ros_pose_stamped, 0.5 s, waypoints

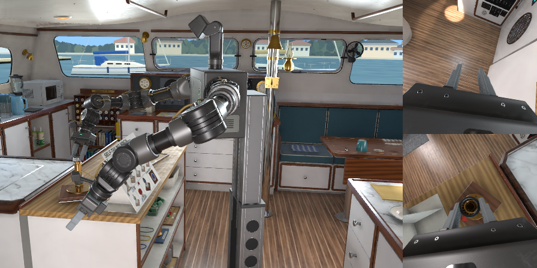R 675 -186 195, 29 44 -85, 83 -56 -1, 41. L 592 499 191, 63 -11 -77, -17 -99 0, 37. Camera 404 1560 707, -18 -96 -23, -98 18 1
right_pose: {position: {x: 0.6750, y: -0.1861, z: 0.1947}, orientation: {x: -0.848, y: -0.452, z: -0.242, w: 0.132}}
right_gripper: {position: 0.0409}
left_pose: {position: {x: 0.5918, y: 0.4990, z: 0.1913}, orientation: {x: 0.936, y: -0.080, z: 0.341, w: 0.029}}
left_gripper: {position: 0.0370}

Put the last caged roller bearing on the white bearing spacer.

right_pose: {position: {x: 0.6744, y: -0.1862, z: 0.1742}, orientation: {x: -0.848, y: -0.452, z: -0.242, w: 0.132}}
right_gripper: {position: 0.0291}
left_pose: {position: {x: 0.5916, y: 0.4989, z: 0.1914}, orientation: {x: 0.936, y: -0.080, z: 0.341, w: 0.028}}
